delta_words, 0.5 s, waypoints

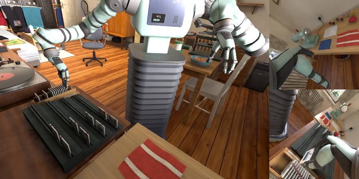R -334 336 602, -10 99 8, 76 13 -63, 31, tips 13 10 105, 13 68 105, 5 38 53. L 312 157 462, 0 100 0, -13 0 99, 81, tips 13 10 103, 18 -89 104, 3 -90 105. Base. Camera 1217, 4 52 85, 100 -7 0

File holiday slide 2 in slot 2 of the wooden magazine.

R left 8 down 4 away 58 tipaway 1 tipleft 1 close 15t501508499i501491499m500500500 L right 0 tipaway 0 B500500500
